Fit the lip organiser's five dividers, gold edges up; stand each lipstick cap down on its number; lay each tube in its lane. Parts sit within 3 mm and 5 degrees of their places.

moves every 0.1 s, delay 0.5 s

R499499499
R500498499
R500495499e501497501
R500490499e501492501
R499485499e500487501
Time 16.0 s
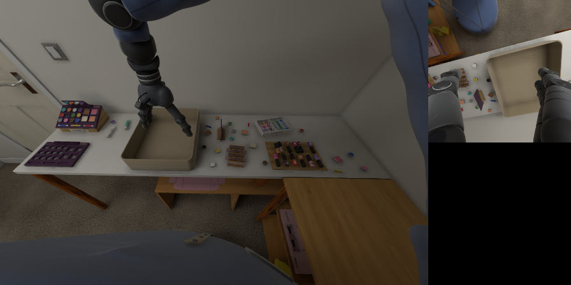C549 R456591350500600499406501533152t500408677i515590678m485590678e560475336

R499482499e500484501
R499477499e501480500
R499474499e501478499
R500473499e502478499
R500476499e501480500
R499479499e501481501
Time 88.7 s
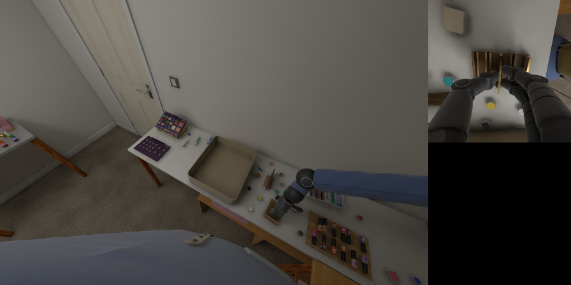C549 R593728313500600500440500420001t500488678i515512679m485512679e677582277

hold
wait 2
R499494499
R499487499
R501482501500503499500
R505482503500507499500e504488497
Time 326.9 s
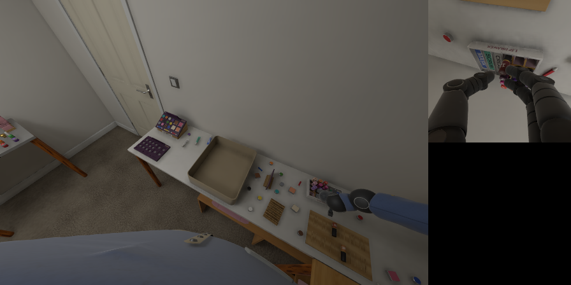C549 R669713327551577538420528552020t500478676i515521679m485521679e692572231

hold
hold
hold
hold
hold
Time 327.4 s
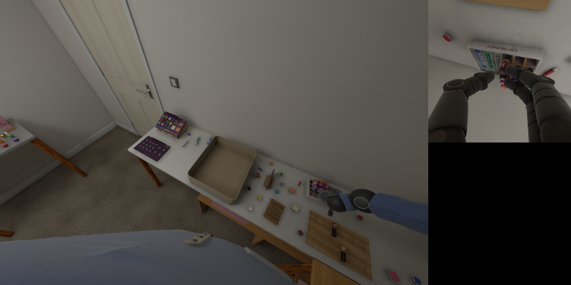C549 R669713327551577538420528552020t500478676i515521679m485521679e692572231

hold
hold
hold
hold
hold
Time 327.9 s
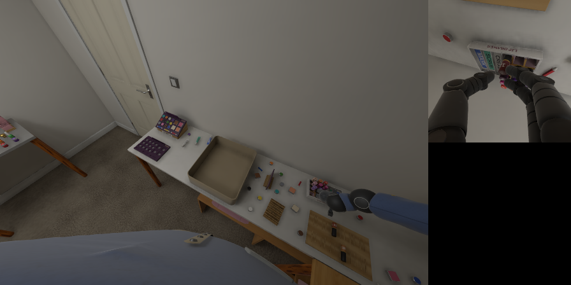C549 R669713327551577538419528552020t500478676i515521679m485521679e692572231

hold
hold
hold
hold
hold
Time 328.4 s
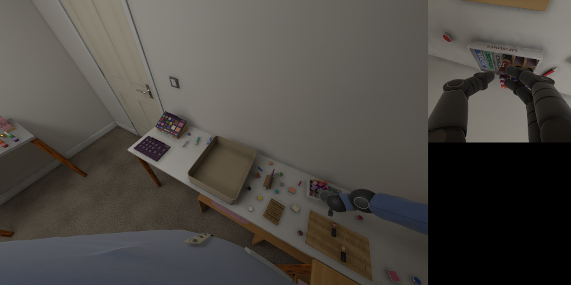C549 R669713327551577538420528552020t500478676i515521679m485521679e692572231

hold
hold
hold
hold
hold
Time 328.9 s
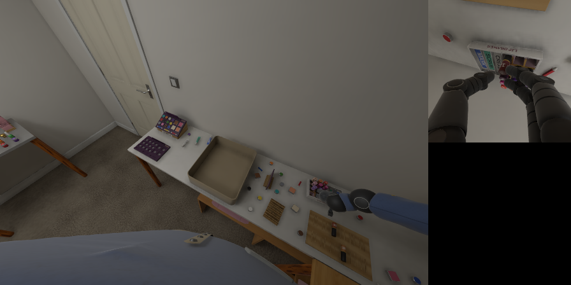C549 R669713327551577538419528552020t500478676i515521679m485521679e692572231

hold
hold
hold
hold
hold
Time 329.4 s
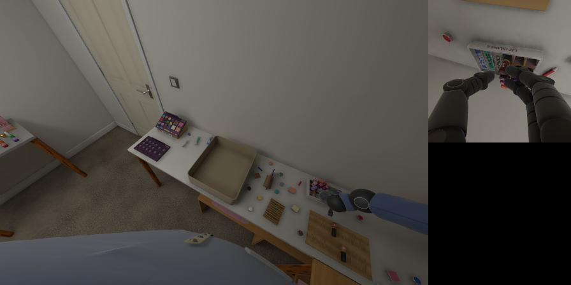C549 R669713327551577538419528552020t500478676i515521679m485521679e692572231

hold
hold
hold
hold
hold
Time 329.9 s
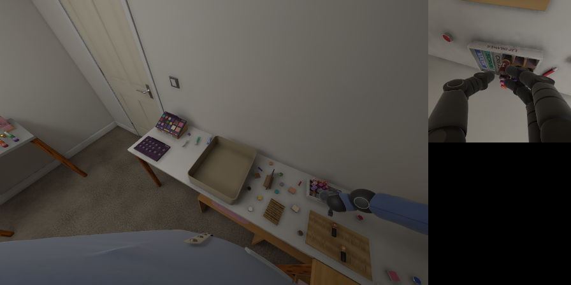C549 R669713327551577538419528552020t500478676i515521679m485521679e692572231

hold
hold
hold
hold
hold
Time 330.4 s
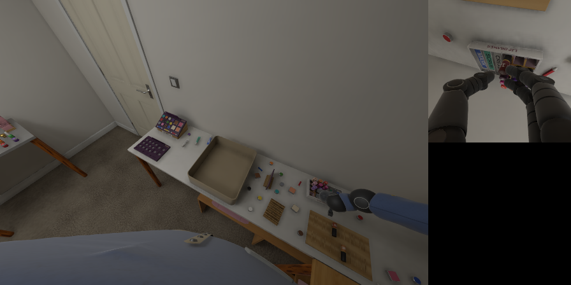C549 R669713327551577538419528552020t500478676i515521679m485521679e692572231

hold
hold
hold
hold
hold
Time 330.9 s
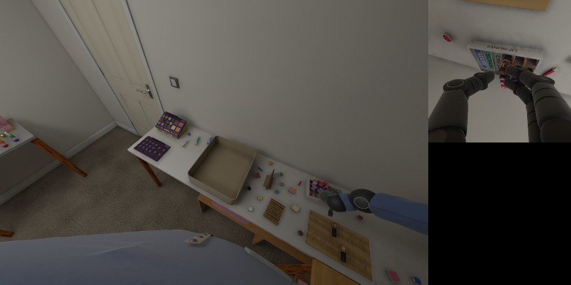C549 R669713327551577538419528552020t500478676i515521679m485521679e692572231

hold
hold
hold
hold
hold
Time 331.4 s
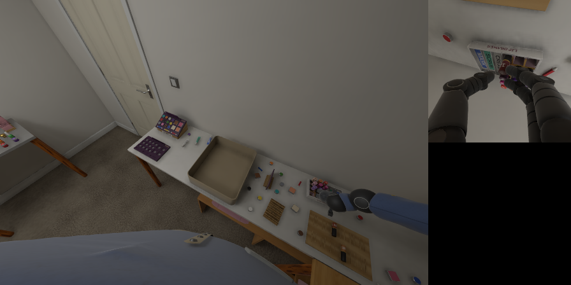C549 R669713327551577538419528552020t500478676i515521679m485521679e692572231

hold
hold
hold
hold
R499491499t500497500i500502499m500503499
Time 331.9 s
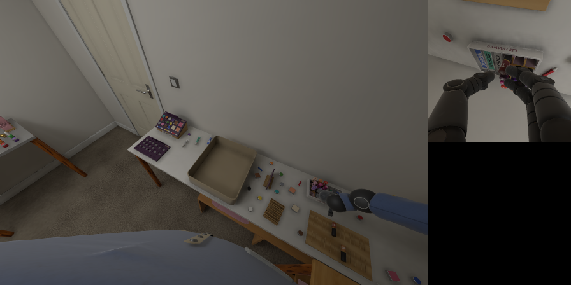C549 R669713327551577538419528552020t500478676i515521679m485521679e692572231

R499485498499500501500
R499487490497501504500m500502500
R499494480494501508500i500501500e503489484
R500501468491501513500e503487475
R500505460488501518500e502486470
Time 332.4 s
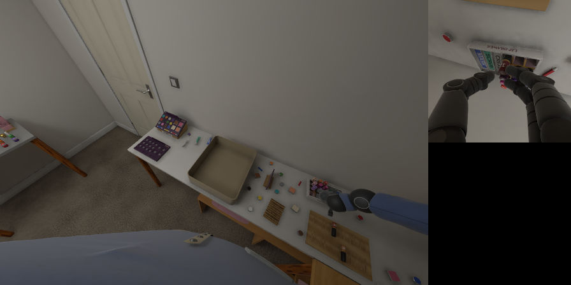C549 R669713327551577538419528552020t500478676i515521679m485521679e692572231

R501511453486502520500e502488469
R501513453485502520500e502490474
R500515455485501520500e500495481
R500516458486501518500e500497488
R500516464488501515500
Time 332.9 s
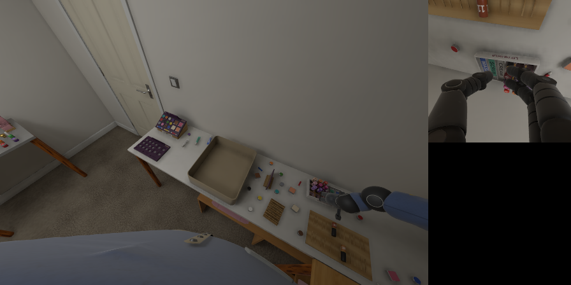C549 R669710317540586530417521551025t500475676i515523678m485523678e693568223

R500516473491501512500
R500513485495501507500
R500511493497500503500
R499505498
R499501499
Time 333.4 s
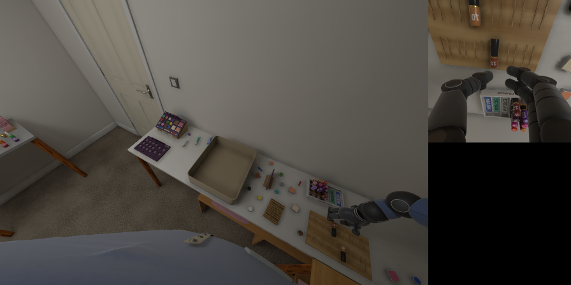C549 R668719294509599507413504550025t500475676i515523678m485523678e693563211

hold
hold
hold
hold
hold
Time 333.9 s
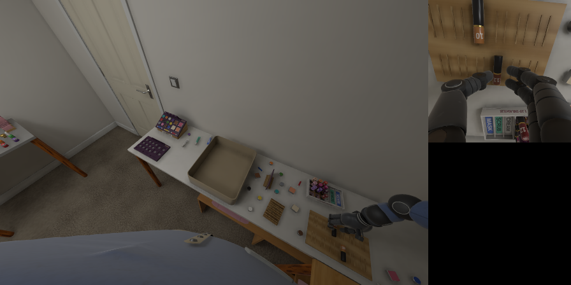C549 R668724289500600500413500550025t500475676i515523678m485523678e693565212

hold
hold
hold
hold
hold
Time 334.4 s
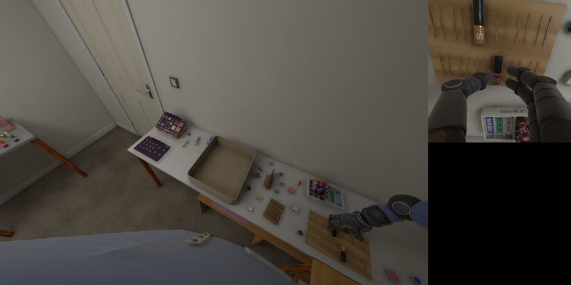C549 R669725288500600500413500550025t500475676i515523678m485523678e693565212

hold
hold
hold
hold
hold
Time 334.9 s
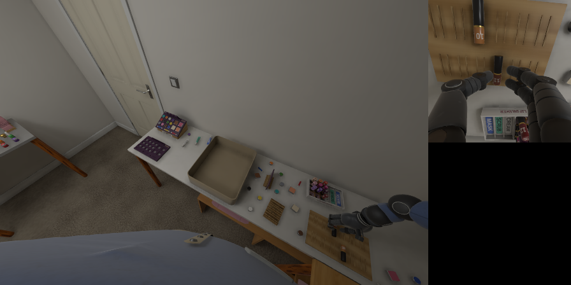C549 R669725288500600500413500550025t500475676i515523678m485523678e693565212

hold
hold
R500503498500502500500
R502508497500504500500
R502513498
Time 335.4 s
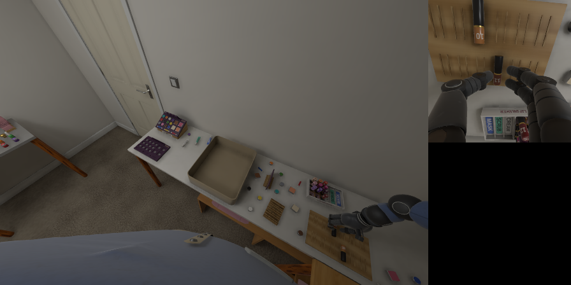C549 R669725288500600500413500550025t500475676i515523678m485523678e693565212

R500515499
R499512499
R498507499
hold
R499499500
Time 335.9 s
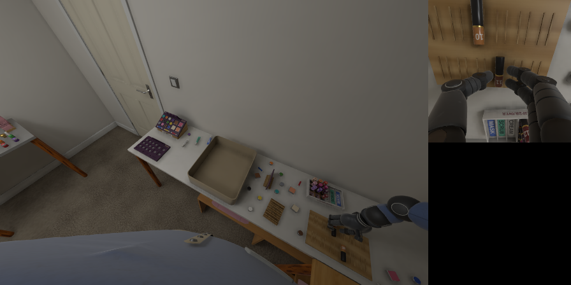C549 R669727288500600500415500553025t500475676i515523678m485523678e693566212

hold
hold
hold
hold
Rt500501500i500499500m500498499
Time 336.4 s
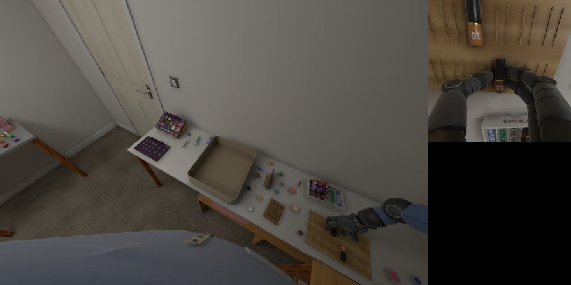C549 R669732288500600500415500553025t500475676i515523678m485523678e693568215

Rt500505500i500496500m500494500
hold
Rt500505500i500496500
Rt500499500i500496500m500500499
Rt500499500i500496500m500500499
Rt500503499i500499500m500496499
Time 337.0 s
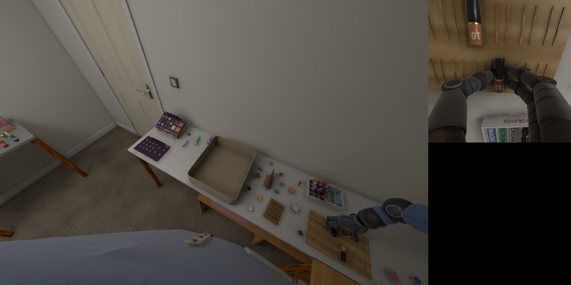C549 R669732288500600500415500553025t500475676i515523678m485523678e693568215

Rt500508498i500499499m500494499
Rt500510497i500497498m500492498
Ri500496498
Ri500494498
hold
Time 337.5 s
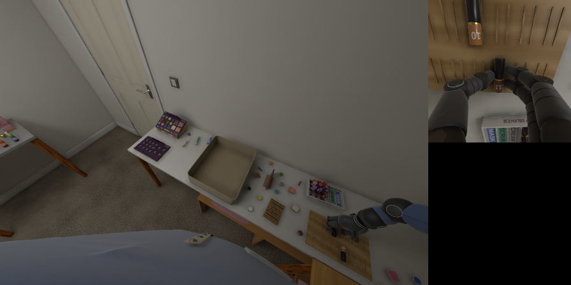C549 R669732288500600500415500553019t500478677i515518678m485519678e693568215

hold
R499493499
R499486499
R495480497
R488477493
R476480484500499500500
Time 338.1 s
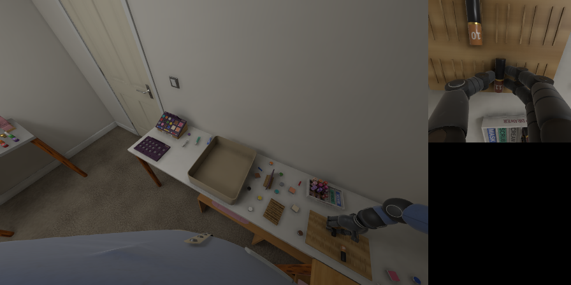C549 R669732288500600500415500553016t500480677i515519678m485518678e693568215

R464486476e500494484
R459493472500498500500e499498488
R461497474e499500492
R470503479
R480506486500499500500
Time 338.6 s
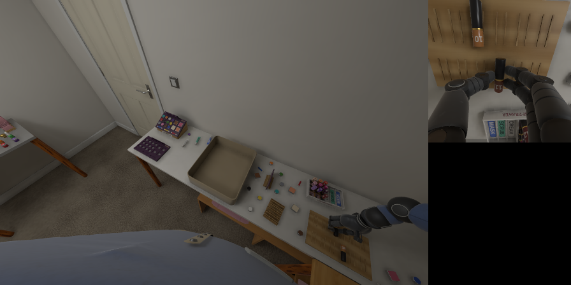C549 R668725287500600500415500553016t500480677i515519678m485518678e693565210

R489510492
R495513497
R498513499
R499512499
R499508499
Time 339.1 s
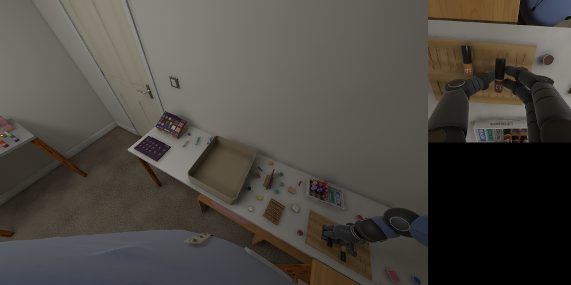C549 R650722275500600500414500551016t500480677i515519678m485518678e693564205

hold
R499499500
hold
hold
R499501500
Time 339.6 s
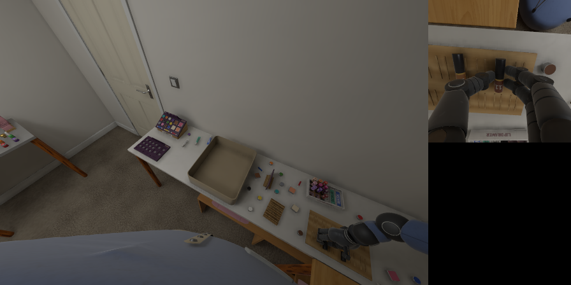C549 R647729273500600500414500550016t500480677i515519678m485518678e693568208

R499504500
R498504500
R498502499
hold
hold
Rt500504499i500498500m500496499
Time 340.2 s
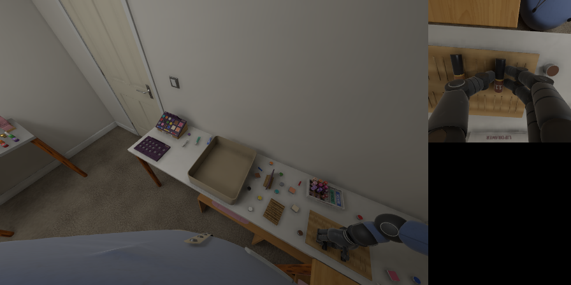C549 R648731273500600500414500550016t500480677i515519678m485518678e693568208

R499499499t500499500i500499500m500499500
Rt500498500i500501500m500502500
R499499499t500498500i500502500m500502500
hold
Rt500499500
Rm500501500
hold
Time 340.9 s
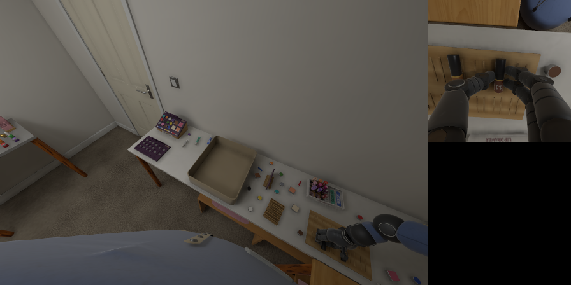C549 R647732273500600500414500550018t500479677i515519678m485519678e693569209

R499496499m500501500
R499493499m500501500
R499489500m500501500
R498485500
R499485500
R499489500
R499494500
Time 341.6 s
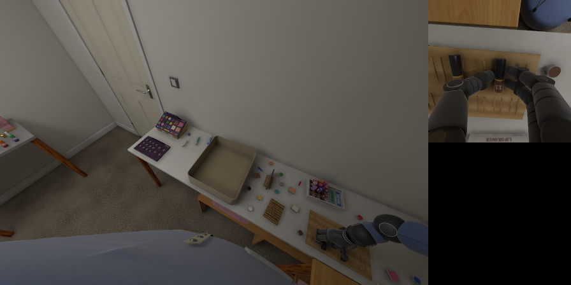C549 R648732273500600500414500550021t500477677i515521678m485521678e693569209

hold
hold
hold
R498494500t500501500i500499500m500499500
R499490500498499501500
